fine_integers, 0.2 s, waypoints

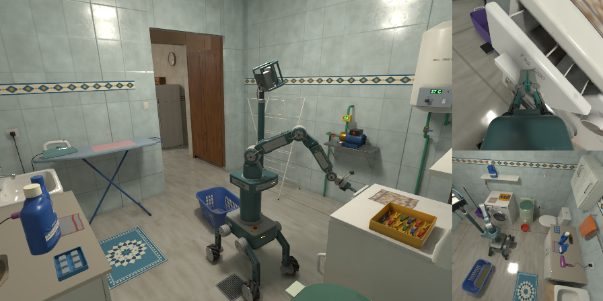R 602 419 798, 69 49 -53, 71 -60 36, 0. Base. Camera 1309 -1146 1553, -78 55 -29, 58 81 -2
60214,41871,79801,-23101,-13576,-14746,0,0,0,0

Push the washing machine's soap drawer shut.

62731,42065,79793,-22955,-13682,-14619,0,7,18,0
